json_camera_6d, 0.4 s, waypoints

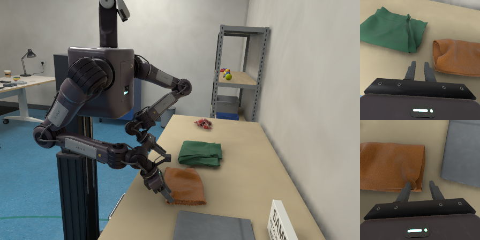R -43 298 982, 52 77 37, 21 30 -93, 49. L -85 171 1280, 74 62 24, 6 29 -95, 22. Base. Camera 1417, 6 -95 -29
{"right": {"position": [-0.043, 0.298, 0.982], "rotation": [0.829, -0.560, 0.004, 0.208, 0.302, -0.930], "gripper": 0.049}, "left": {"position": [-0.085, 0.171, 1.280], "rotation": [0.667, -0.723, -0.178, 0.065, 0.295, -0.953], "gripper": 0.022}, "base": [0.000, 0.000, 0.000]}

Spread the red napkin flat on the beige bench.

{"right": {"position": [-0.049, 0.288, 0.970], "rotation": [0.829, -0.560, 0.004, 0.208, 0.302, -0.930], "gripper": 0.049}, "left": {"position": [-0.085, 0.171, 1.280], "rotation": [0.667, -0.723, -0.178, 0.065, 0.295, -0.953], "gripper": 0.022}, "base": [0.000, 0.000, 0.000]}
